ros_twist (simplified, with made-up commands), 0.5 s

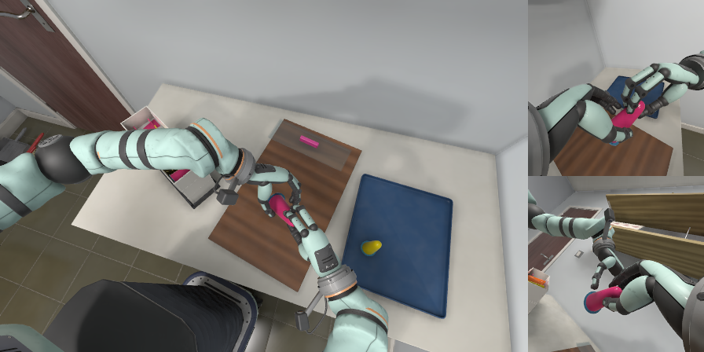R 425 -208 299, 45 72 -53, 45 33 83, 17, tips 13 25 104, 18 54 105, 3 55 105. L 445 -183 296, -35 -40 -85, -81 58 6, 38, tips 12 -14 105, 18 -64 106, 3 -64 105. Base. Camera 304 -234 760, 36 22 -91, 43 -90 -5

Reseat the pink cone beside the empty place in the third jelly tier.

right_twist: {linear: {x: 0.000, y: 0.000, z: 0.000}, angular: {x: 0.00, y: 0.00, z: 0.00}}
right_gripper: {position: 0.002}
right_thumb: {thumb_x: 0.000, thumb_y: 0.000, thumb_z: 0.000}
right_index: {index_x: 0.000, index_y: 0.000, index_z: 0.000}
right_middle: {middle_x: 0.000, middle_y: 0.000, middle_z: 0.000}
left_twist: {linear: {x: 0.024, y: 0.026, z: 0.055}, angular: {x: 0.00, y: 0.00, z: 0.00}}
left_gripper: {position: 0.039}
left_thumb: {thumb_x: 0.000, thumb_y: 0.000, thumb_z: 0.000}
left_index: {index_x: 0.000, index_y: 0.000, index_z: 0.000}
left_middle: {middle_x: 0.000, middle_y: 0.000, middle_z: 0.000}
cmd_vel: {linear: {x: 0.000, y: 0.000}, angular: {z: 0.000}}
